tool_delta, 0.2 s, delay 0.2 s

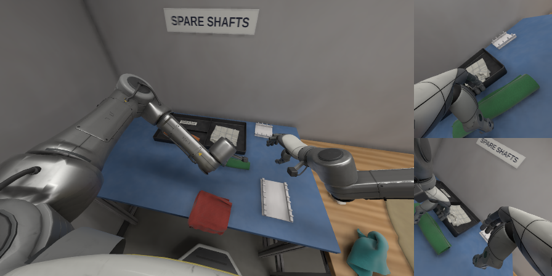R 281 462 361, -6 94 33, -16 -34 93, 60, tips 12 13 134, 25 89 135, 7 89 136, -11 90 132. L 97 588 422, 0 100 3, -22 3 -98, 69, tips 12 -8 134, 25 -93 135, 7 -93 135, -12 -94 132. Base. Head 12 46. Camera 635, 0 72 69, 100 0 0

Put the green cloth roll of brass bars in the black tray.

R500500500500500500501t500500500i500499500m500500500r500500500 L500501524500500500500t500500500i500500500m500500500r500500500
